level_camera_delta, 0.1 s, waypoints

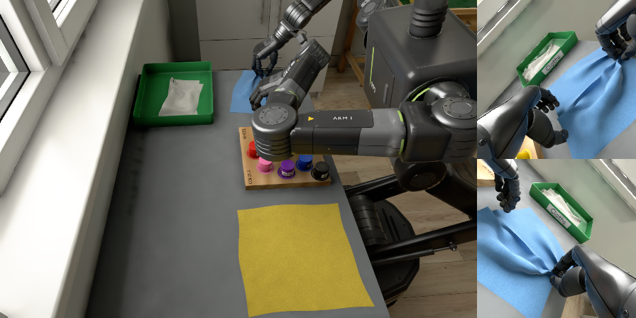R 94 672 1023, 0 100 0, -98 0 -22, 0, tips 15 40 123, 18 54 126, 3 55 124, -12 50 122, -28 51 109. L 98 659 825, 0 100 0, 98 0 -20, 50, tips 15 -14 124, 21 -79 126, 4 -79 126, -12 -79 122, -27 -82 110. Base. Camera 687, 0 74 67, 100 0 0

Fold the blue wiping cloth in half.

R500501500499500499500t504529486i501480491m501492496r500499500l500500500 L500500500498500499503t500502500i500498500m500498500r500498500l500498500 B500500500
